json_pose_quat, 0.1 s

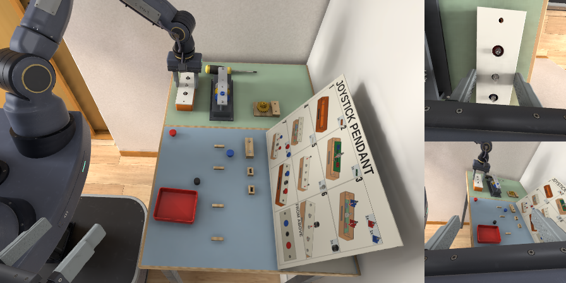R 330 -191 1121, 32 89 -32, 90 -18 40, 110. L 433 419 846, 0 0 -100, -100 3 0, 57. Base. Camera 543 -302 1524, -1 57 -82, 100 4 1
{"right": {"position": [0.330, -0.191, 1.121], "rotation": [0.224, -0.545, -0.601, -0.539], "gripper": 0.110}, "left": {"position": [0.433, 0.419, 0.846], "rotation": [0.000, 0.695, -0.719, -0.001], "gripper": 0.057}, "base": [0.000, 0.000, 0.000]}

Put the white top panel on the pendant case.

{"right": {"rotation": [0.224, -0.545, -0.601, -0.540]}, "left": {"rotation": [0.000, 0.694, -0.720, -0.001], "gripper": 0.047}}
